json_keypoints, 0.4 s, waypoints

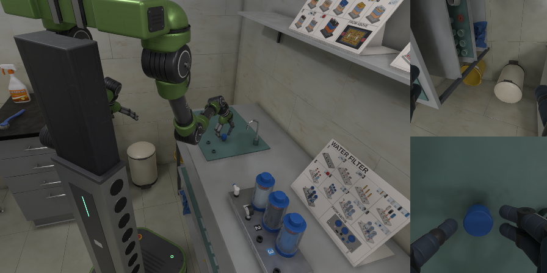R 635 -205 53, 0 0 -100, -85 53 0, 47, tips 0 -33 145, 12 32 147, -12 31 147. L 301 255 166, 41 -17 -90, -51 78 -37, 126, tips 0 75 145, 12 -74 147, -12 -74 147. Base. Camera -538 -682 883, 74 38 -56, 48 -88 4
{"right": {"points": [634.8, -205.4, 173.4, 663.1, -223.1, 53.4, 606.2, -187.8, 53.5], "thumb": [0.0, -32.7, 145.2], "index": [11.5, 31.6, 146.6], "middle": [-11.5, 31.2, 146.7]}, "left": {"points": [252.7, 275.5, 273.7, 264.3, 312.0, 138.5, 338.3, 198.5, 193.2], "thumb": [0.0, 75.2, 145.4], "index": [11.5, -74.1, 146.5], "middle": [-11.5, -74.1, 146.5]}, "base": [0.0, 0.0, 0.000]}

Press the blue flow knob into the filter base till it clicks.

{"right": {"points": [634.8, -205.8, 167.3, 662.7, -223.1, 47.3, 606.8, -188.5, 47.3], "thumb": [0.0, -30.8, 145.2], "index": [11.5, 29.7, 146.5], "middle": [-11.5, 29.3, 146.7]}, "left": {"points": [252.5, 275.4, 273.6, 264.3, 311.9, 138.5, 338.2, 198.4, 193.2]}, "base": [0.1, 0.1, 0.000]}
